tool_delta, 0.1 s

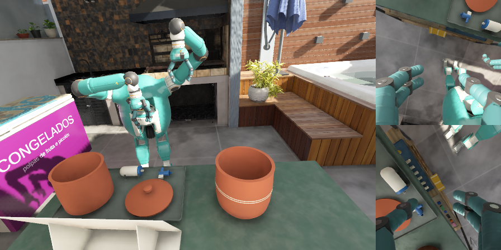R -269 404 895, 7 100 3, 49 -7 87, 57, tips 0 -43 146, 12 32 147, -12 32 147. L -48 200 951, 0 100 0, -99 0 -17, 58, tips 0 43 146, 12 -32 147, -12 -32 147. Base. Camera 639, -4 44 90, 100 8 0

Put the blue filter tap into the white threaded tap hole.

R464500543499498479488t500511500i500496500m500496500 L500500500500500500488t500489500i500504500m500504500
